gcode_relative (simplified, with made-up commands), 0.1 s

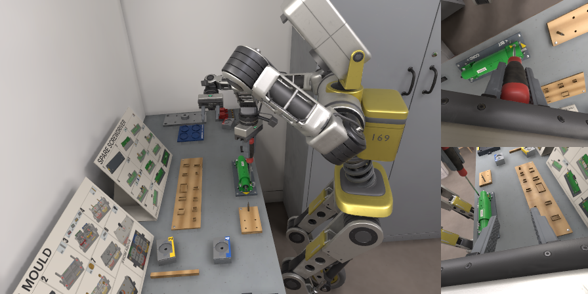R 544 -189 192, -21 86 -47, 97 24 0, 50. L 324 25 180, -1 0 -100, 34 94 0, 29. Base. Camera 128 903 758, 28 -81 -52, -96 -29 -7

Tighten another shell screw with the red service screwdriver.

T2 G91 G1 X-0.1 Y0.5 Z-0.3 A-0.1 B0.1 C11.2 S22.2
